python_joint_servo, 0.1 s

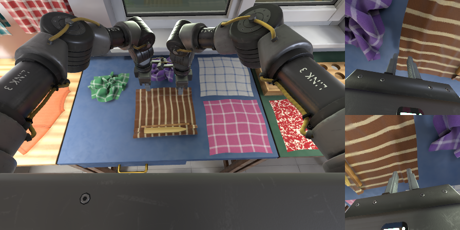R joints 84 -7 -124 53 -59 14 63, 591 -36 832, 0 1 -100, 100 5 0, 24. L joints 81 1 -118 48 -62 11 55, 619 116 821, 0 0 -100, -100 -4 0, 26. Torso joints 796. Base. Head 0 62. Camera 115 0 1472, 47 0 -88, 0 -100 0
right.servo_j([1.462, -0.125, -2.159, 0.921, -1.031, 0.249, 1.097])
right.gripper.move(0.024)
left.servo_j([1.410, 0.015, -2.062, 0.841, -1.088, 0.195, 0.955])
left.gripper.move(0.026)
torso.move(0.796)
base.move(0.000, 0.000, 0.000)
head.move(-0.001, 1.081)

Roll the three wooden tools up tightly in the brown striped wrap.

right.servo_j([1.419, -0.197, -2.230, 0.707, -1.013, 0.352, 1.009])
left.servo_j([1.398, 0.013, -2.066, 0.831, -1.080, 0.192, 0.950])
head.move(-0.004, 1.082)
